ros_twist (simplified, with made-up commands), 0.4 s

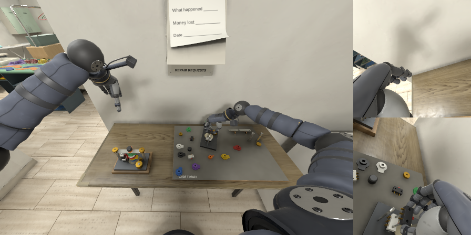R 520 -399 984, 0 4 -100, 73 69 3, 29, tips 15 24 124, 21 70 125, 4 66 125, -12 62 122, -28 65 109. L 609 51 1243, 0 0 -100, -100 0 0, 96, tips 15 12 123, 21 -106 124, 4 -106 125, -13 -107 122, -28 -104 102. Base. Camera 130 -30 1511, 71 -27 -65, -35 -94 0

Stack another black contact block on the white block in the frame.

right_twist: {linear: {x: 0.000, y: -0.001, z: -0.024}, angular: {x: 0.02, y: 0.00, z: 0.00}}
right_gripper: {position: 0.014}
right_thumb: {thumb_x: 0.002, thumb_y: 0.003, thumb_z: 0.001}
right_index: {index_x: -0.002, index_y: -0.003, index_z: 0.001}
right_middle: {middle_x: 0.000, middle_y: 0.000, middle_z: 0.000}
right_ring: {ring_x: 0.000, ring_y: 0.000, ring_z: 0.000}
right_little: {little_x: 0.000, little_y: 0.000, little_z: 0.000}
left_twist: {linear: {x: 0.000, y: 0.000, z: 0.000}, angular: {x: 0.00, y: 0.00, z: 0.00}}
left_gripper: {position: 0.096}
left_thumb: {thumb_x: 0.000, thumb_y: 0.000, thumb_z: 0.000}
left_index: {index_x: 0.000, index_y: 0.000, index_z: 0.000}
left_middle: {middle_x: 0.000, middle_y: 0.000, middle_z: 0.000}
left_ring: {ring_x: 0.000, ring_y: 0.000, ring_z: 0.000}
left_little: {little_x: 0.000, little_y: 0.000, little_z: 0.000}
cmd_vel: {linear: {x: 0.000, y: 0.000}, angular: {z: 0.000}}
